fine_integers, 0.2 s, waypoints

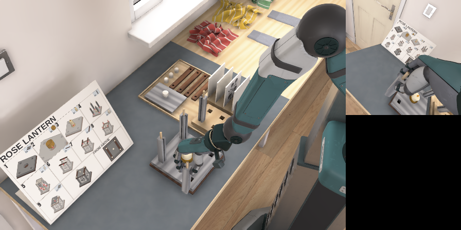R 140 -462 225, 21 -4 -98, -16 -99 0, 19, tips 15 28 125, 24 61 126, 6 63 126. Base. Camera 708 -307 1197, -60 -21 -77, -32 95 -1
13978,-46167,22531,30945,-2555,3405,1864,1480,2831,12476,2422,6136,12595,628,6254,12569,0,0,0

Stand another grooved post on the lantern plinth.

13409,-46359,22331,30940,-2431,3421,241,1584,3454,12342,2317,5792,12522,618,6056,12490,37,0,5
